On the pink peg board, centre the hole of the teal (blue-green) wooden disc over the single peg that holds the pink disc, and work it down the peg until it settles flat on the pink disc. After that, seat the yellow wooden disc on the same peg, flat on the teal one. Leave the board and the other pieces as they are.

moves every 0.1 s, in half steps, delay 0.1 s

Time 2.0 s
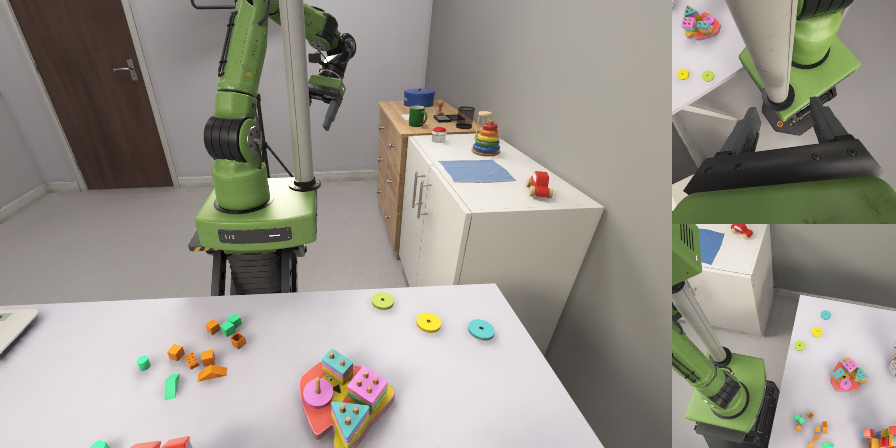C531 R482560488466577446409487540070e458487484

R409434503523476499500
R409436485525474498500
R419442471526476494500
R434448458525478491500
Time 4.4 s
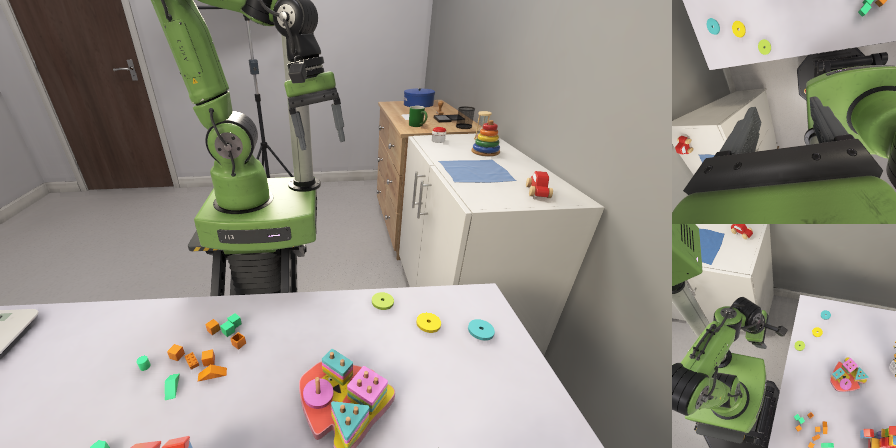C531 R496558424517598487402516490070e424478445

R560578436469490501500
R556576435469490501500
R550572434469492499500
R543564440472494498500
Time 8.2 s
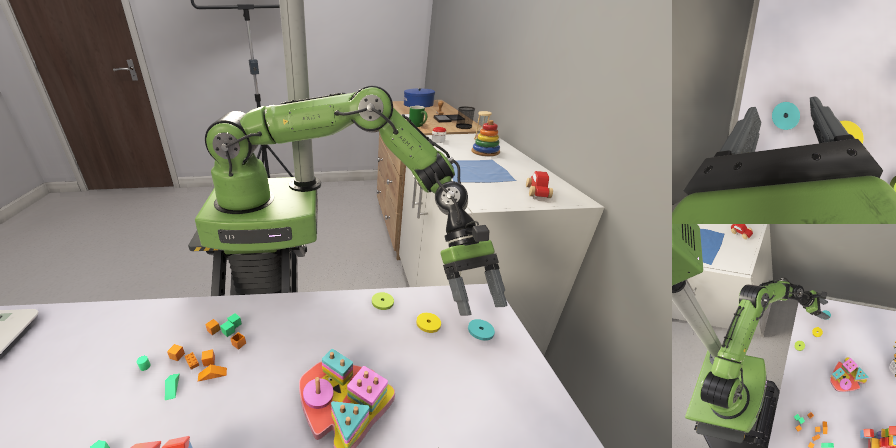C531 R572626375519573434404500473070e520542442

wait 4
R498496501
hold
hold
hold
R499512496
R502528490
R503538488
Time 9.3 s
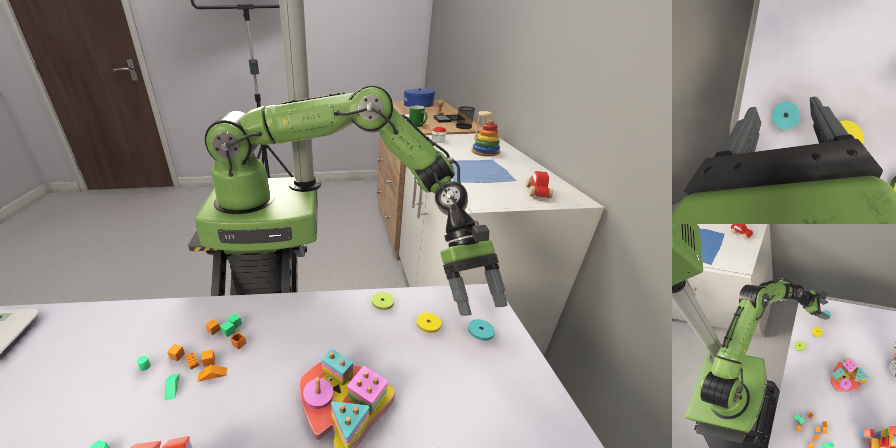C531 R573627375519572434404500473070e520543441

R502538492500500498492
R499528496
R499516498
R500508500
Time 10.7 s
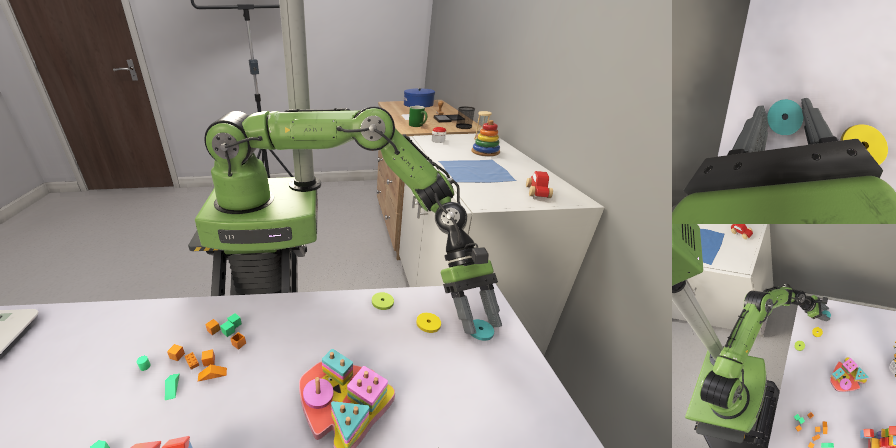C531 R573636373520573434404500472049e521552439

R494462499498502500500
R483440494500510500500
R468430488500518500500
R444428477500528500500
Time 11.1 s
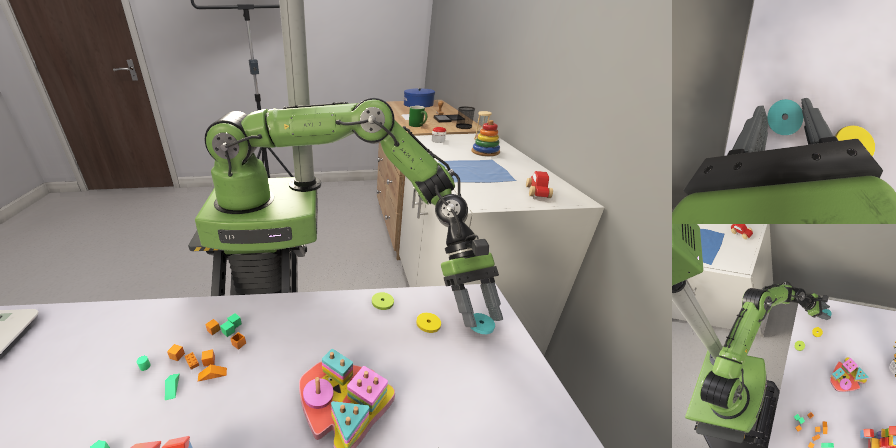C531 R572630372518572433403500474049e520546440

R422440465500534502500
R409458458500538502500
R407476460500538500500
R410488463500538500500
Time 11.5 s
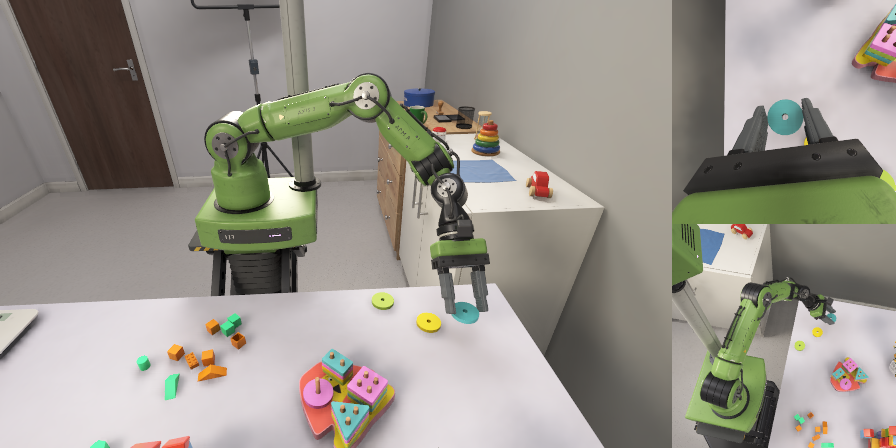C531 R558618366502572431400500497049e518535438

R412494465500540500500
R416496466500540502500
R417496468500538502500
R417496468500538500500
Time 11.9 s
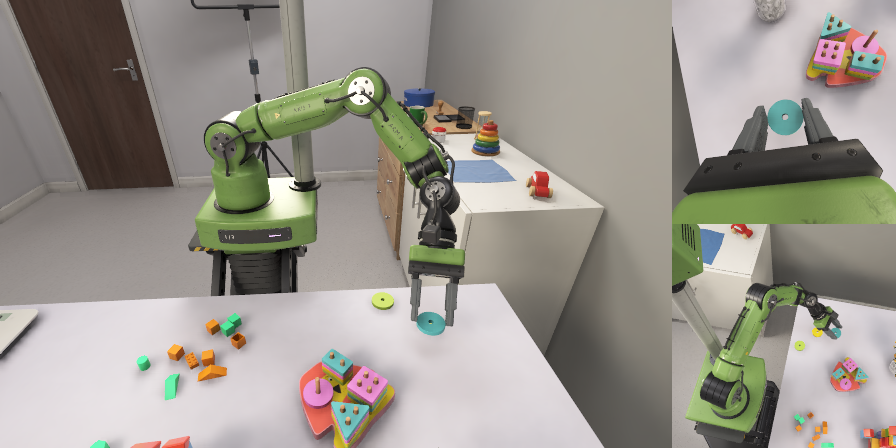C531 R540617358483572433403500525049e516532432

R417498468500538500500
R413498467500538500500
R411498467500538500500
R408496464500538500500
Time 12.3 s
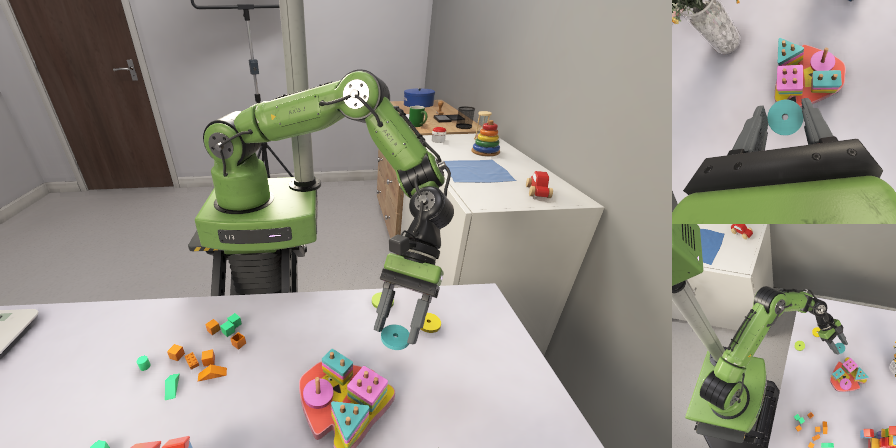C531 R522617351465572441414500551049e514532424

R404498463500538500500
R402500461500534500500
R404504463500528500500
R428510473500518500500
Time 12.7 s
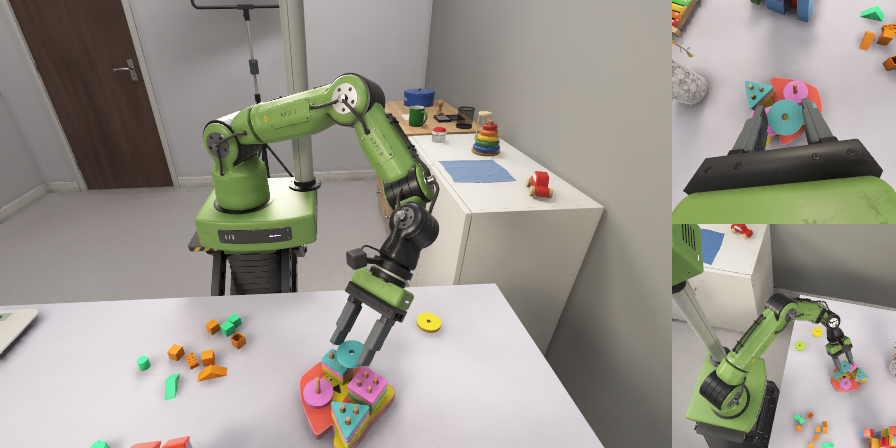C531 R502617342450573452431500572049e509532413

R459514484500510500500
R481512494
R492510498
hold
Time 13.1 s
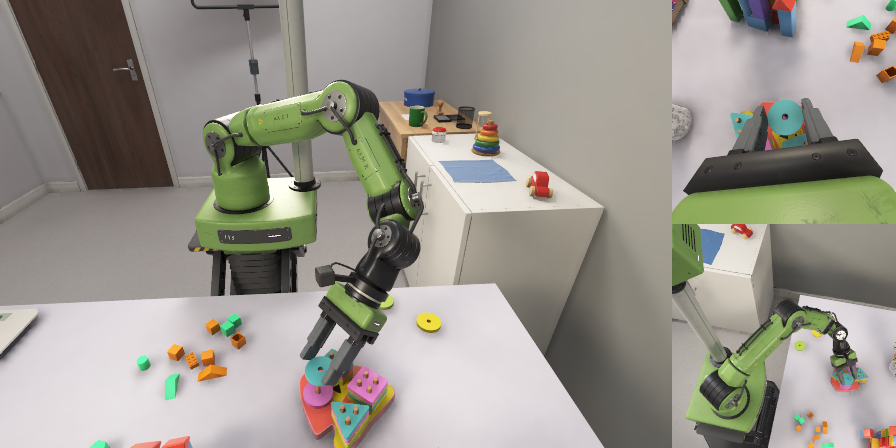C531 R492620338446572457438500578049e507534407

R498500501
hold
hold
hold
R508488510
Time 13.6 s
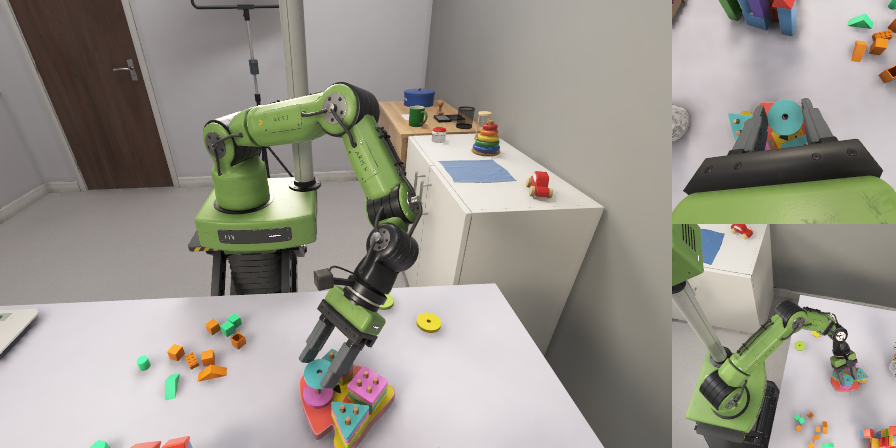C531 R491621338446573457438500578049e507535407

R520480519
R535474533
R544474539
R539482536
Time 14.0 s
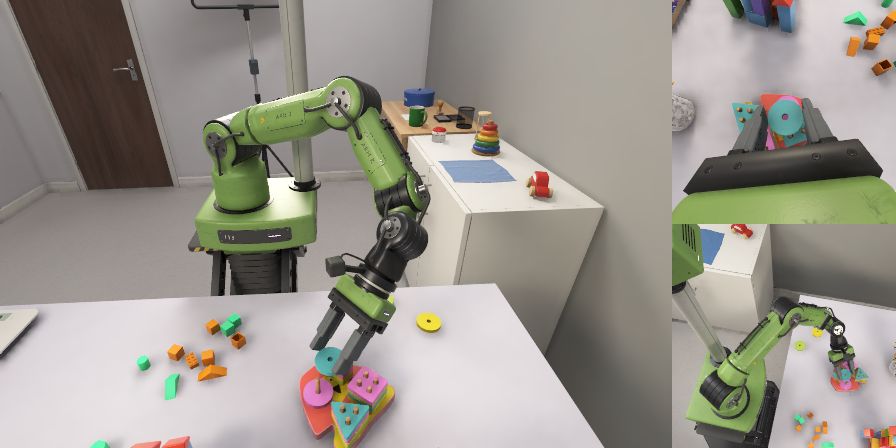C531 R497617342446573457438500578049e508533410

R527490525
R513496515
R506498508
R503498505
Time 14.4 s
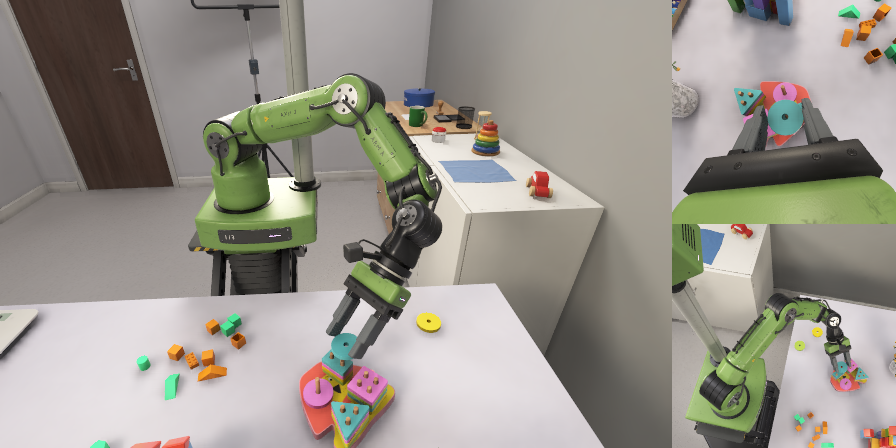C531 R502616347446572457438500578049e510533415

hold
hold
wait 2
R483498492
R468498478
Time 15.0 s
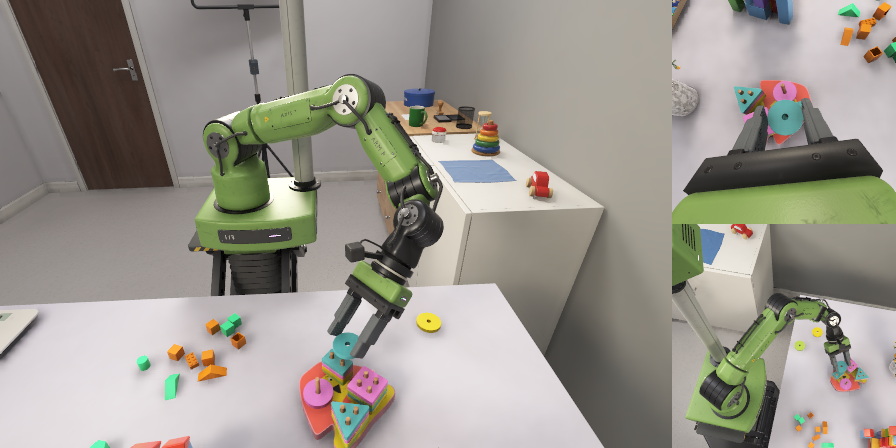C531 R503616347446573457438500578049e510533415

R451502464500502500500
R442508458
R452514466
R472518481
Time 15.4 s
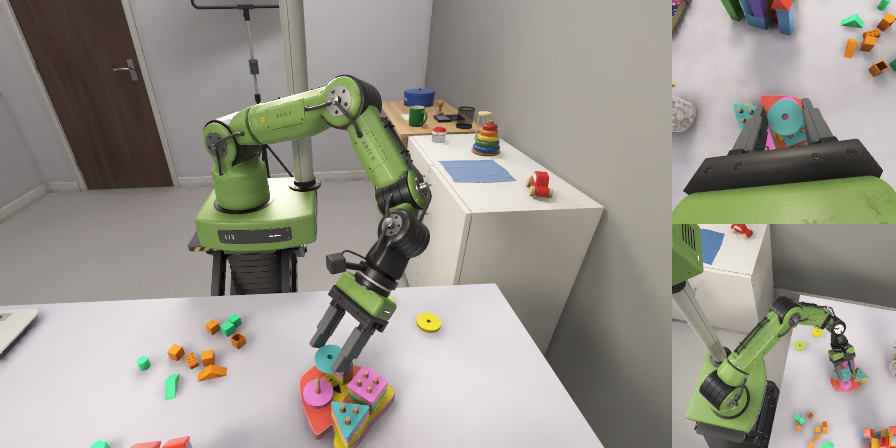C531 R494617340445572458438500579049e507533410

R487514493
R494510499
hold
R500500502500502500500
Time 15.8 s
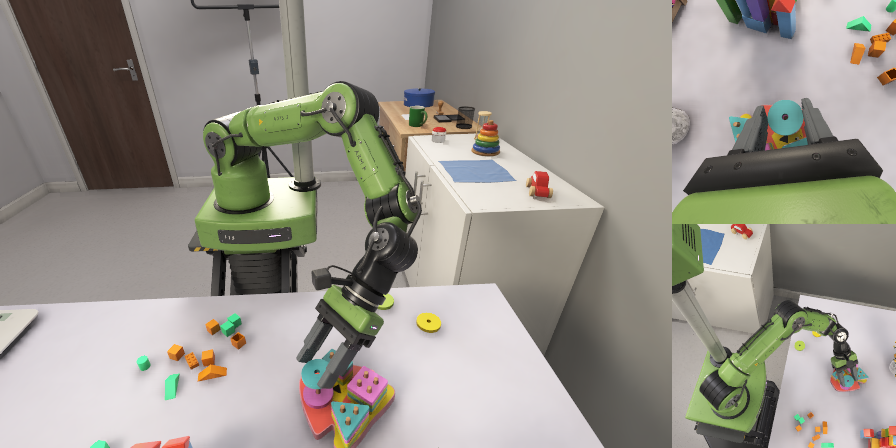C531 R490621337446572458438500579049e506535407

R500496502
hold
hold
hold
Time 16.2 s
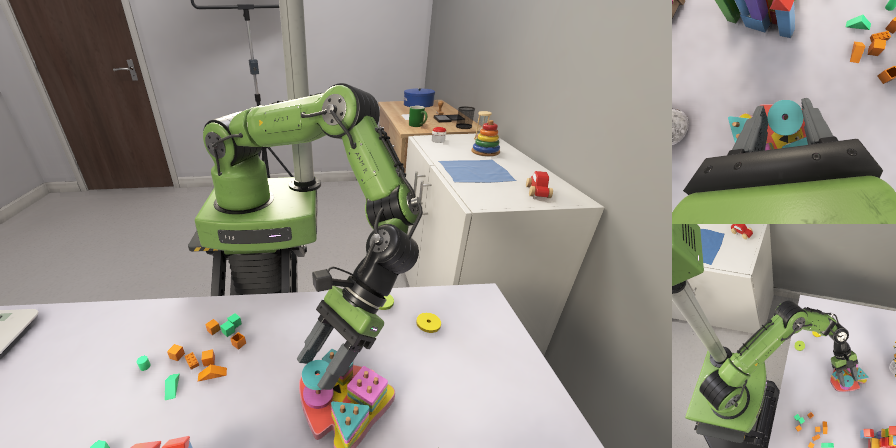C531 R490621337445572458439500579049e506535406

R498498501
R498500500
R496502499
R498502500
R498504501
R498506501
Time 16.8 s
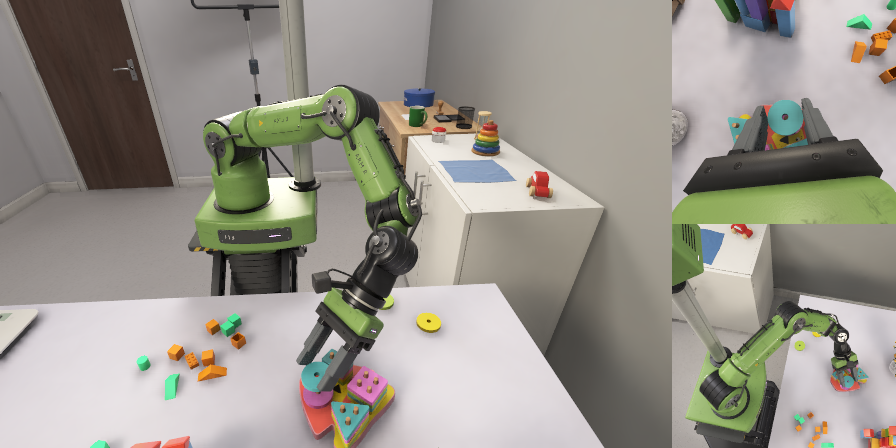C531 R490622337445572458439500579049e506536406

R498506501
R500508502
R500508502
R498508501
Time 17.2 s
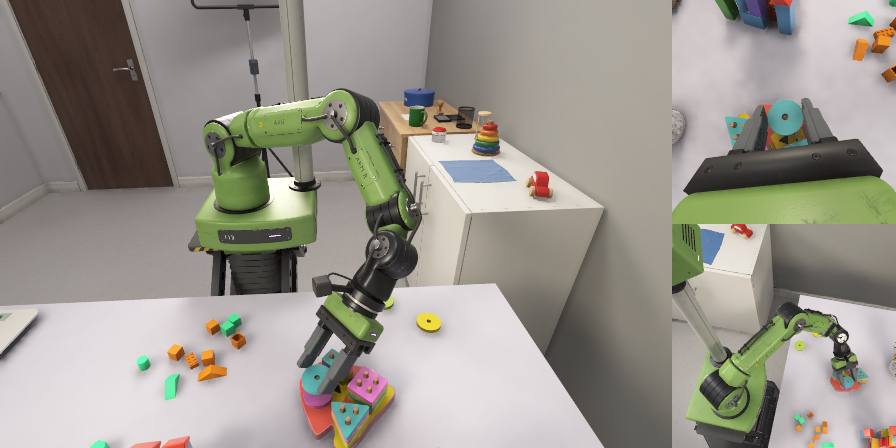C531 R490624337445572458439499579049e507538406

R498508501
R498508501
R500510502
R499510504
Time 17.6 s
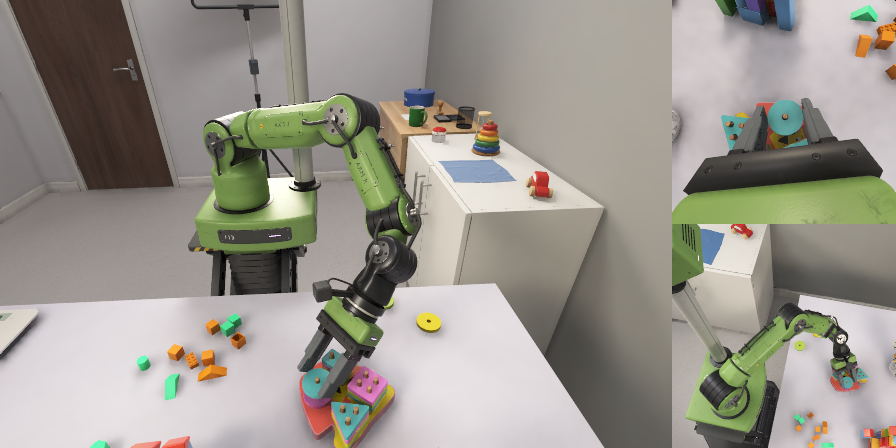C531 R490626337445572458439500579049e507539405

R497508503
R498508501
R498508501
R500508502
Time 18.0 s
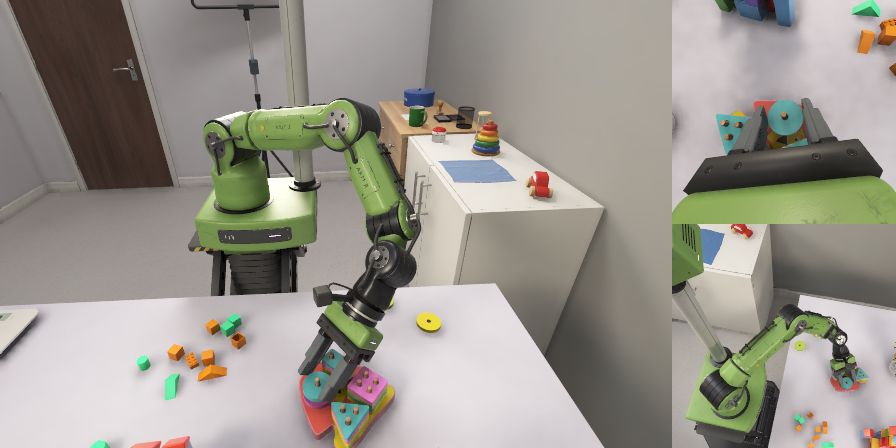C531 R490628337445572458439500579049e507541405

R500508502
R498508501
R498504501
hold
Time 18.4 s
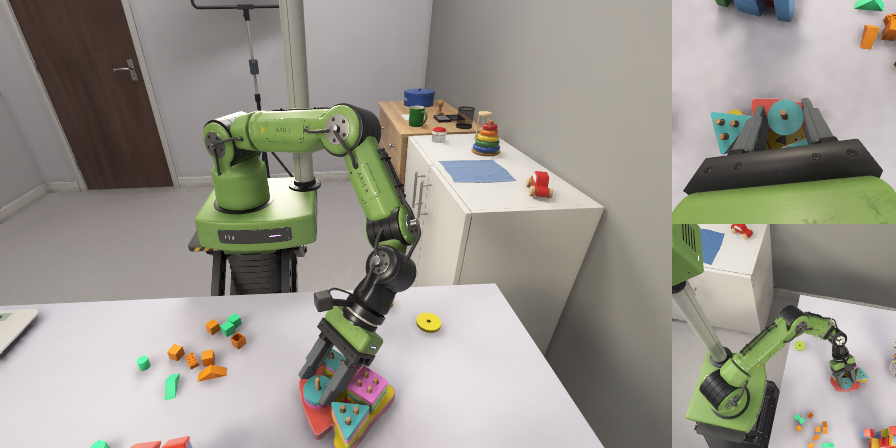C531 R490631337445572458439499579049e507543404

hold
R498498501
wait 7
R498498501500500500514
R498498501500500500506
hold
hold
hold
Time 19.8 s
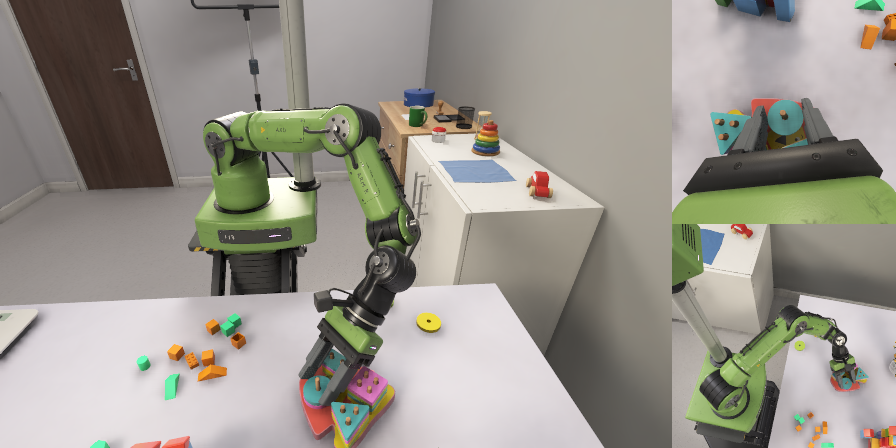C531 R490631337445572458439499579049e507543404

hold
hold
R500496502
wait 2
R498494501
R498484501
R500468502
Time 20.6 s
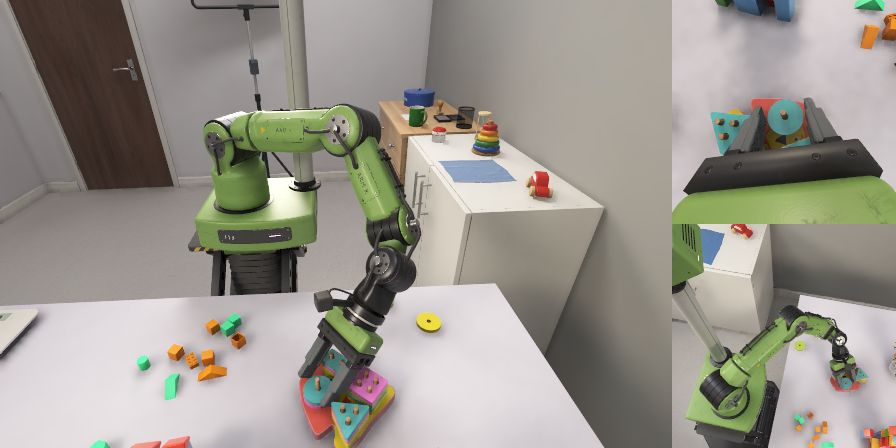C531 R490630337445572458439499579055e507543405

R503446505498498500500
R509434512500494500515
R534440531500484500500
R559458549500472500500
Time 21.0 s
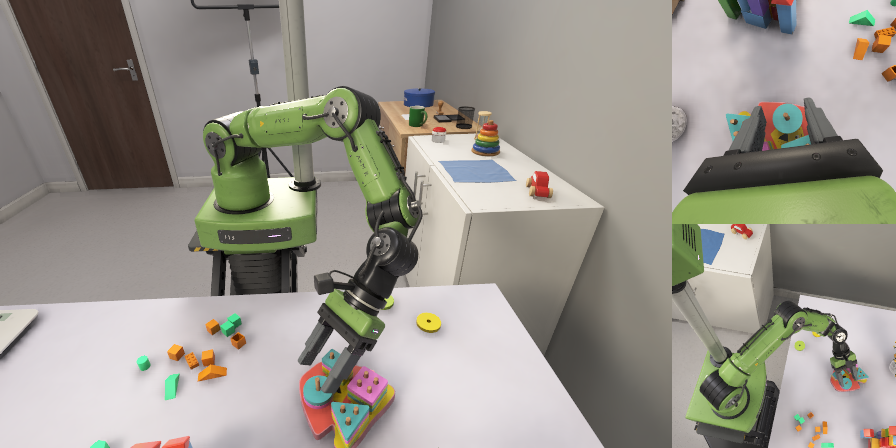C531 R492619339447572456436500577055e508532410

R569478555500464500500
R566490552500464500500
R563496548500464500500
R559498547500462500500
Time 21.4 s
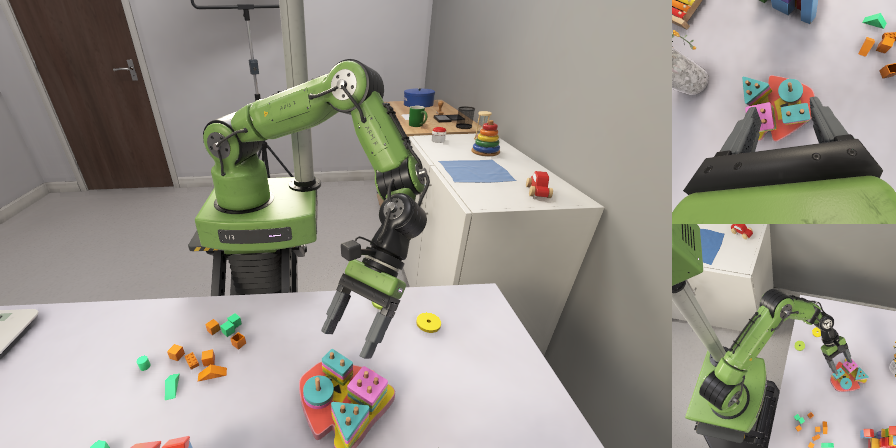C531 R505615348458572445421500561070e510527420

R557498546500462500500
R557498544498462500500
R557498544500462500500
R557496544500462500500
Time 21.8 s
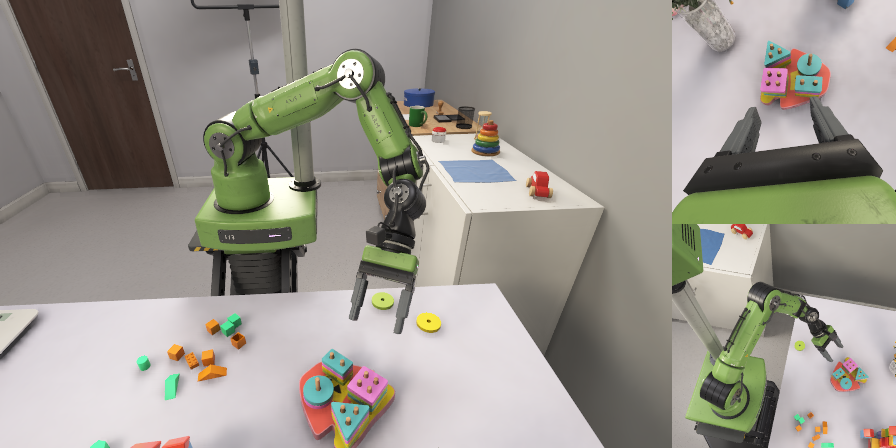C531 R518616358474572436407500537070e512524430

R557496546500462498500
R559500549500462498500
R562504551500464500500
R564510552500464500500
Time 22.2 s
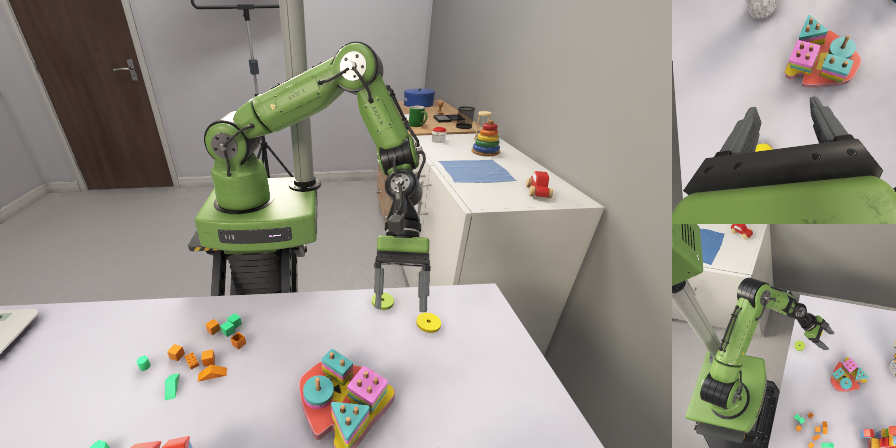C531 R531616367494572431400500509070e512521438

R565526554500464500500
R562540551500466500500
R543544537500476500500
R518538519499488498500
